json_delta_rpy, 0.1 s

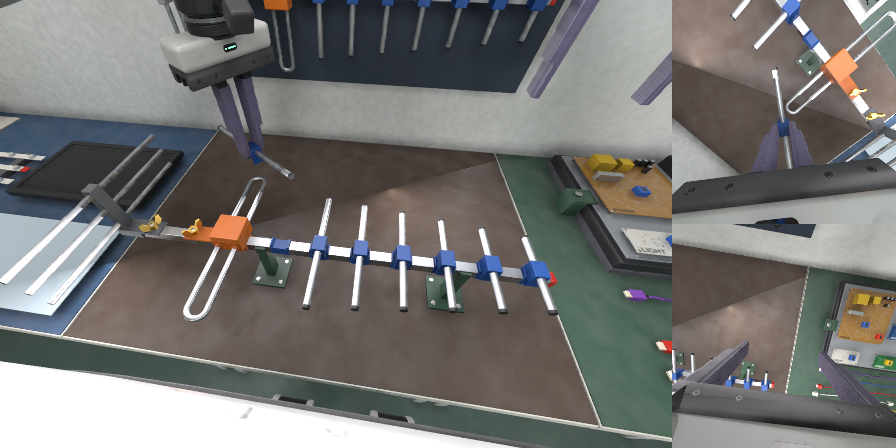R 550 -285 273, 0 0 -100, 0 -100 0, 128. L 507 211 168, 0 0 -100, -82 57 0, 19. Base. Head 8 52. Camera 145 10 433, 61 9 -78, 14 -99 0

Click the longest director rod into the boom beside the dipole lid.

{"left": {"position": {"x": -10.5, "y": -5.9, "z": 6.1}, "rotation": {"roll": 0.0, "pitch": -0.2, "yaw": -4.0}, "grip": 0.00}}
